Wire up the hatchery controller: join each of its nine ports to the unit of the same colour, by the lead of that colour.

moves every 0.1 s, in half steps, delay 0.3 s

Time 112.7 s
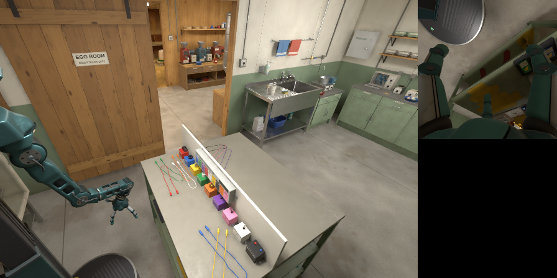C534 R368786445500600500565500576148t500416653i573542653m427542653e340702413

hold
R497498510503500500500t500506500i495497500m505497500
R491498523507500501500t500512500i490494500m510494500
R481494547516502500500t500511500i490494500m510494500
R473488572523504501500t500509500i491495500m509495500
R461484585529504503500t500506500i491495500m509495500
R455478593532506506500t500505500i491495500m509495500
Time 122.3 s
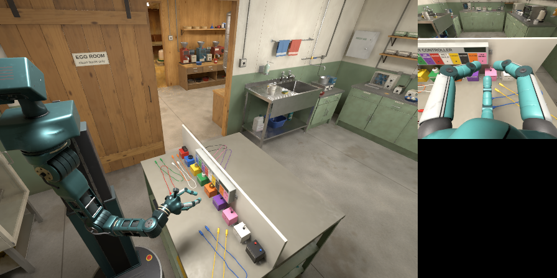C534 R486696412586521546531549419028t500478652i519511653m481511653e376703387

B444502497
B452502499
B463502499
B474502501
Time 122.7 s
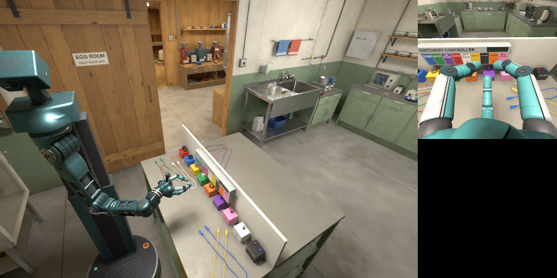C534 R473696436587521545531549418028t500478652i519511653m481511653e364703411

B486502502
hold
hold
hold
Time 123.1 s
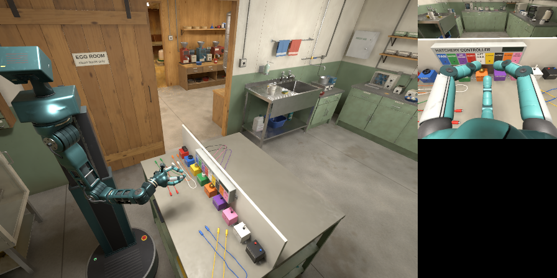C534 R467696448587521544530549418028t500478652i519511653m481511653e358703420

hold
hold
hold
hold
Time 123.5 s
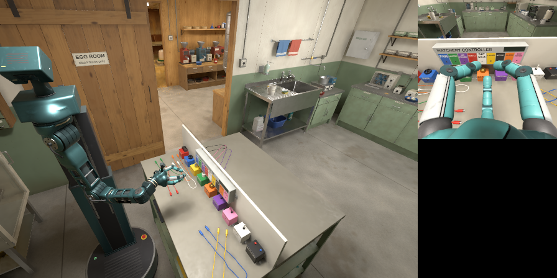C534 R467696448587521545531549418028t500478652i519511653m481511653e358703421

hold
hold
R500502500 B500500500
R499510502e500510500
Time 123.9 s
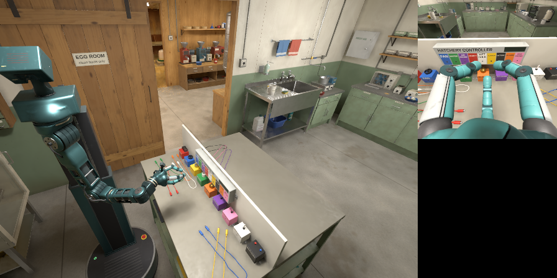C534 R467696449587521545531549418028t500478652i519511653m481511653e358703421

R499522502e500524500
R500534500e500536500
R501542498e500542500
R501550498e500544500
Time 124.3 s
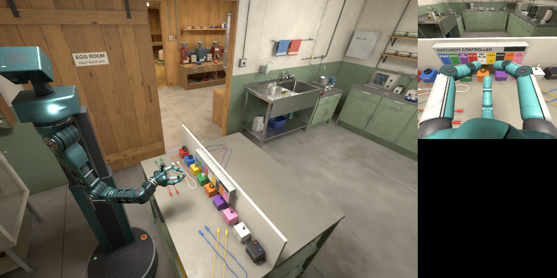C534 R467698448587521545531549418028t500478652i519511653m481511653e358705421

R500554500e500544500
R500548500e500544500
R500544500e500544500
R500544500e500544500
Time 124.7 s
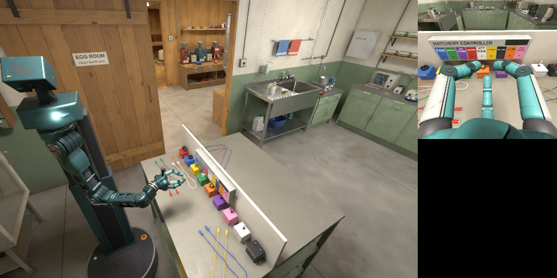C534 R467708448587521545531549418028t500478652i519511653m481511653e358714421

R500544500e500544500
R500544500e500544500
R500544500e500544500
R500542500e500542500
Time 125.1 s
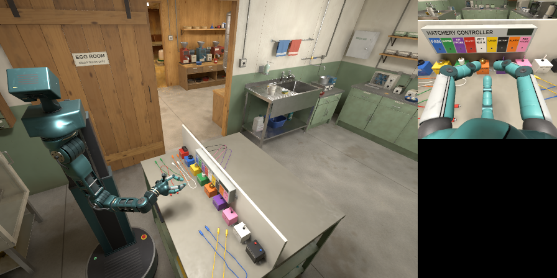C534 R467716448587521545531549418028t500478652i519511653m481511653e358721421

R500538500e500542500
R498542499e500542500
R498542499e500542500
R500542500e500542500
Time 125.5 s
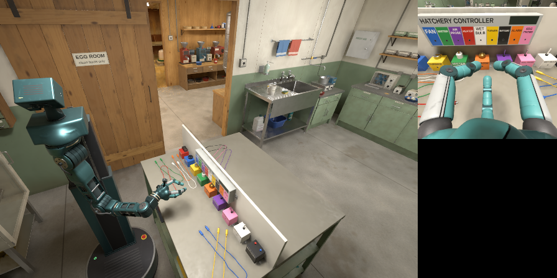C534 R467727448587521545531549418028t500478652i519511653m481511653e358733421

R500538500e500542500
R500540500e500542500
R500540500e500542500
R500536500e500542500
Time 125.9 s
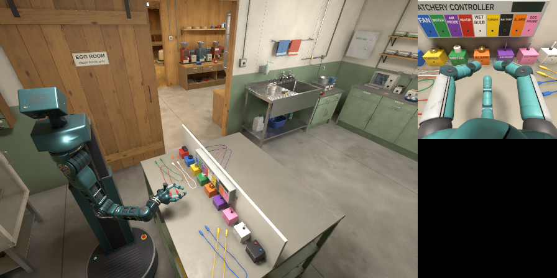C534 R467736448587521545531549418028t500478652i519511653m481511653e358742421

R500524500e503536500
R500510500
hold
hold
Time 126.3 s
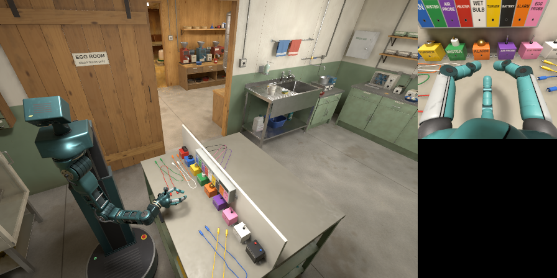C534 R467743448587521545531549418028t500478652i519511653m481511653e358750421

hold
hold
R495468506500498500500
R491432513
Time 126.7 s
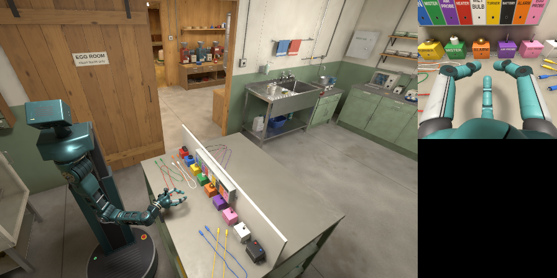C534 R467744448587521545531549418028t500478652i519511653m481511653e358751421

R489412517500498500500
R489410517500496500500
R490412515
R490420515500496500500
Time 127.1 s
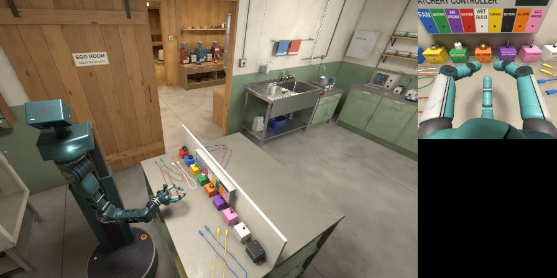C534 R466735450586521546531549419028t500478652i519511653m481511653e359751421

R494450510
hold
hold
hold
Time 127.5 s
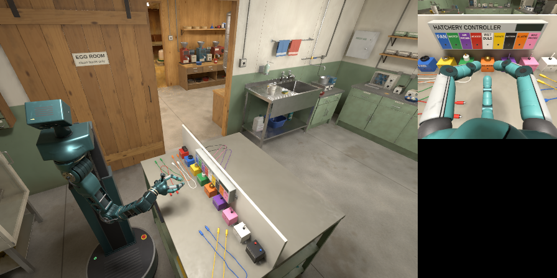C534 R463717453585521548533549419028t500478652i519511653m481511653e365749421

hold
hold
R506500502495500493500t500497500i502501500m498501500
R512498508488500487500t500496500i504502500m496502500
R518496513480500480500
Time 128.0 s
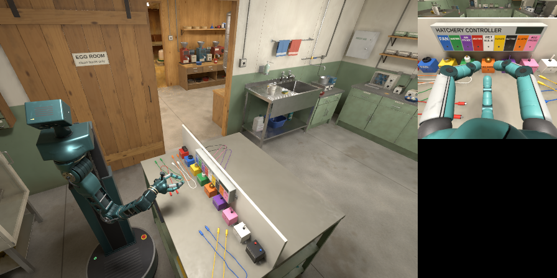C534 R463717453585521548533549419028t500478652i519511653m481511653e365749421

R521496515475500476500
R521494518475500474500
R523492519474498472500
R522490521474498472500
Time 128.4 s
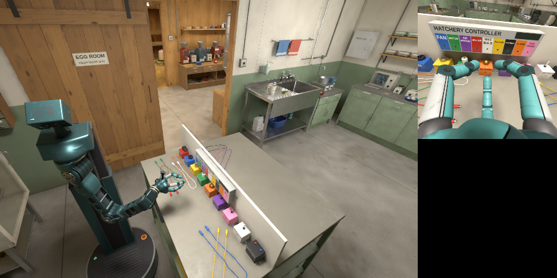C534 R465716455587518546537539416034t500474652i522513653m478513653e367749421

R520490523474498472500
R518490526475498474500
R515490526475496474500
R514490527475494471500
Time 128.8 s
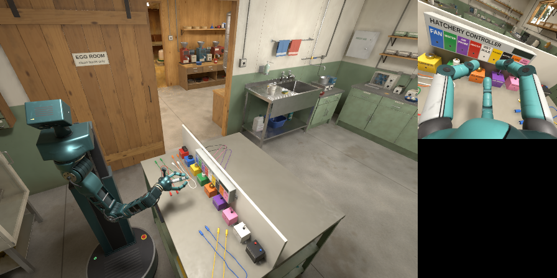C534 R471714460589507545544511411036t500474652i523513653m477513653e372747422

R514488527475494471500
R514488530476494472500
R510488532475494474500
R508490533475494474500
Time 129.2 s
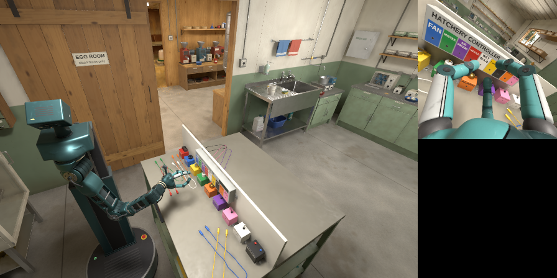C534 R474712465588496547546485413036t500474652i523513653m477513653e376746424

R507488535476494472500
R506490536476492472500
R504490535476492472500
R503490537476490472500
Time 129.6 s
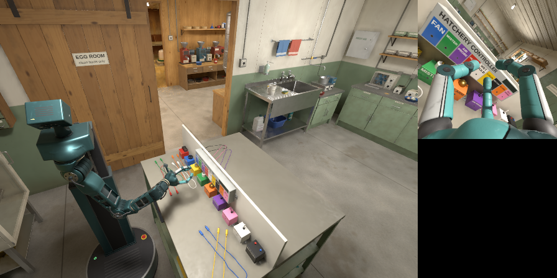C534 R476709472584487552544461419036t500474652i523513653m477513653e380744426

R500490540476490472500
R499490538476490472500
R498494540476490472500
R498494540476488472500
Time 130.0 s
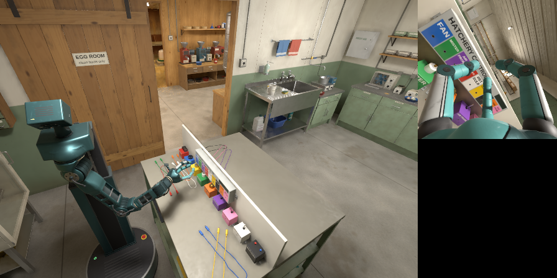C534 R477707481577480561539439431036t500474652i523513653m477513653e384742428

R495494540476488472500
R495494540478488473500
R492496540478488473500
R492498540478486473500
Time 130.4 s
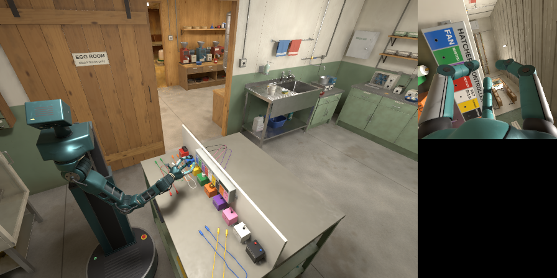C534 R476705489567476570529421445036t500474652i523513653m477513653e387740431

R490498539478486473500
R489500541478486473500
R489500541478486473500
R488502539478484473500
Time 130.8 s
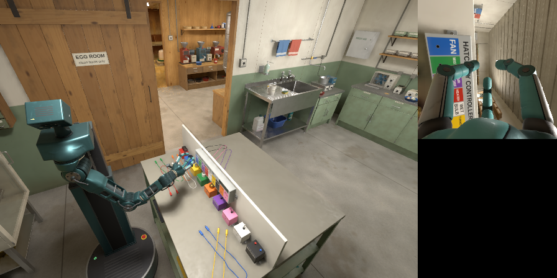C534 R474704498554475580516409461036t500474652i523513653m477513653e391737434

R486502538478484473500
R486504538478484473500
R486504538478484473500
R486506535478484473500
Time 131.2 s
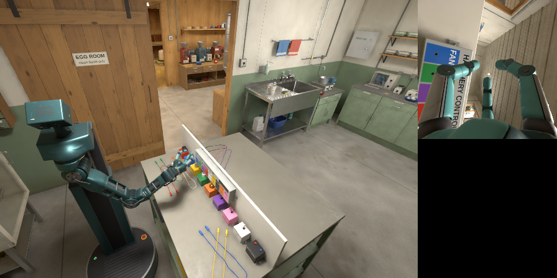C534 R471705507540479589500403477036t500474652i523513653m477513653e394735438

R486506532481484476500
R492504519487490484500
hold
hold
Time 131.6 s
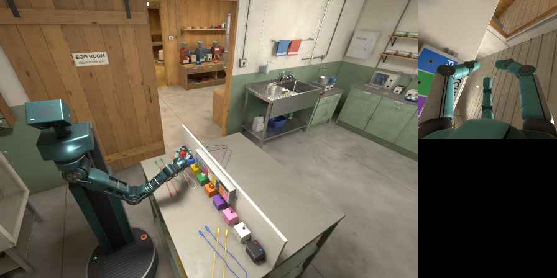C534 R467706515526487596482402491036t500474652i523513653m477513653e397732442

R498498499
R499498502498500499500
R494502513492494491500
R488506526484486481500
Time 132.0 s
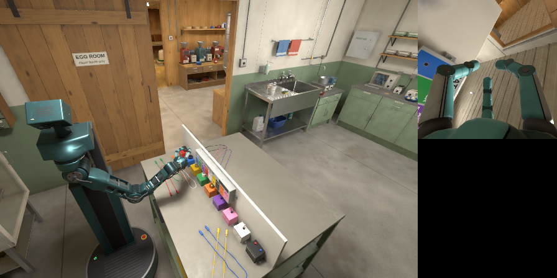C534 R466706517522489597478403494036t500474652i523513653m477513653e397731442

R484510531480482475500
R484510531478480473500
R484510528478482473500
R484510525478482476500
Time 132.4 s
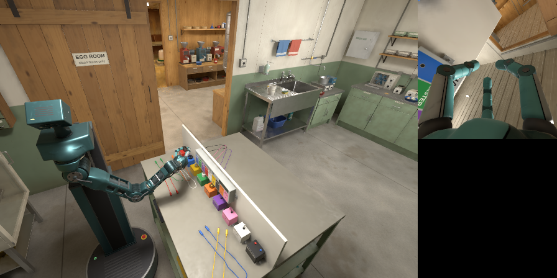C534 R465707519517493598471404499036t500474652i523513653m477513653e398730444

R484510525478480476500
R485508524478480476500
R485510521478480476500
R486510520478480476500
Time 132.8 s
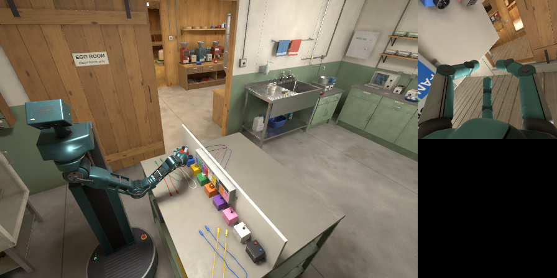C534 R460710526501509600451413509036t500474652i523513653m477513653e401725449

R487510518478480476500
R486510517478480476500
R488510514480480477500
R488508514480480477500
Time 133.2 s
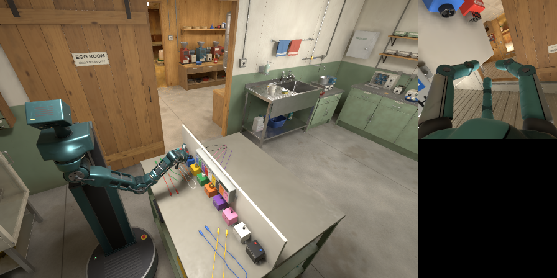C534 R457713531489526596435425513036t500474652i523513653m477513653e403721454

R488506511478480476500
R489506509477478478500
R491506508477478478500
R492506506478478479500
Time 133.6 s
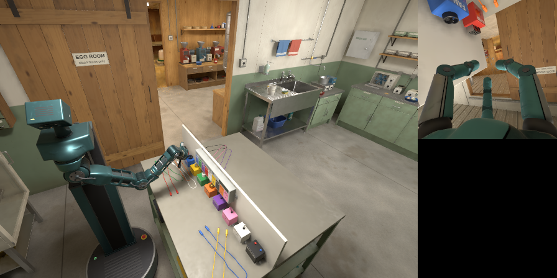C534 R454715533481542589421440512036t500474652i523513653m477513653e404717458

R490504505478478479500
R492502503478480479500
R495500503477480478500
R496498502477478478500
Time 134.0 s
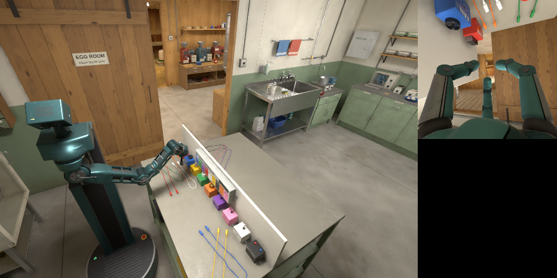C534 R452717535476559577411455507036t500474652i523513653m477513653e405712463

R496496499477478481500
R497496497477478481500
R498492496476478479500
R498490496476478479500
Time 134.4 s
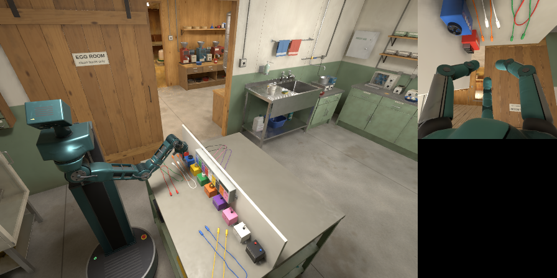C534 R451717535476575562404471498036t500474652i523513653m477513653e405708468

R500488494477478481500
R500488494476478482500
R501484493476478482500
R501480493474478481500
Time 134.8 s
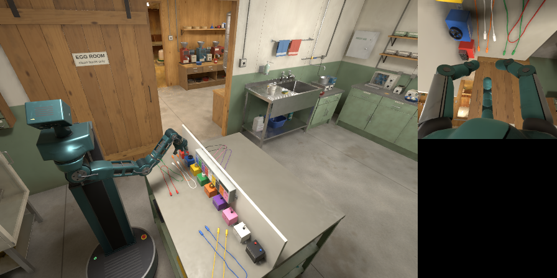C534 R451716533479586546402482488036t500474652i523513653m477513653e405704472

R502478491474478481500
R502474491476478482500
R503472490476478482500
R505470491476480482500
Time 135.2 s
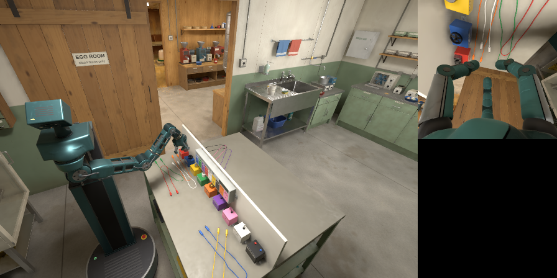C534 R451713531486596524404493472036t500474652i523513653m477513653e403696478

R504474493480482486500
R504478493485486490500
R501488496491494495500
hold
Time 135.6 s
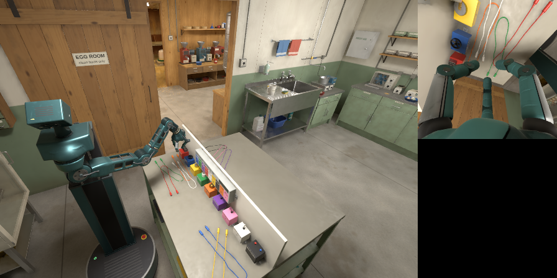C534 R452707529497600506409499458036t500474652i523513653m477513653e402691482

hold
R501500498500500500500
B499500500
B493500501
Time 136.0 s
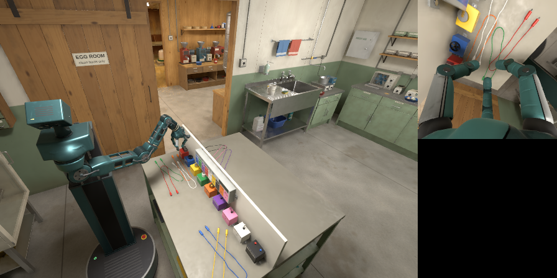C534 R453705528500600500411500455036t500474652i523513653m477513653e402690483

B480500502
B465500503
B453500505
B444500506
B439499507
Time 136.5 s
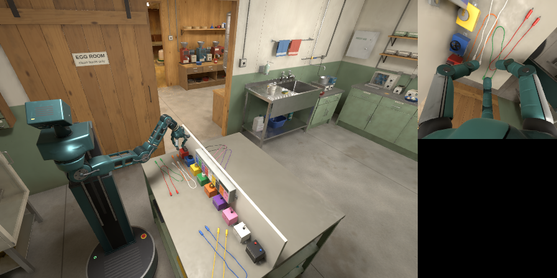C534 R451705531500600501411500454036t500474652i523513653m477513653e398690490

B438499506
R500500497 B442500504
B448500502
B458500504
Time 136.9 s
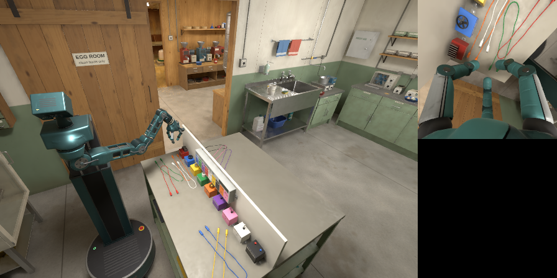C534 R437705556500600500412500453036t500474652i523513653m477513653e386690514

B471500504
B486500502
hold
hold
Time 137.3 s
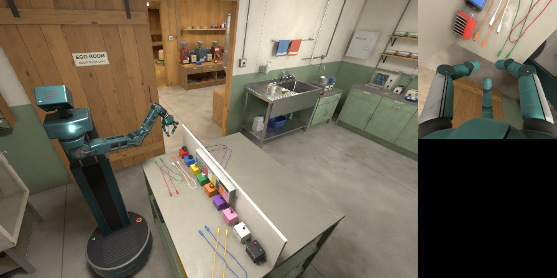C534 R426705576500600500412500452036t500474652i523513653m477513653e376690530

hold
hold
hold
R497532503
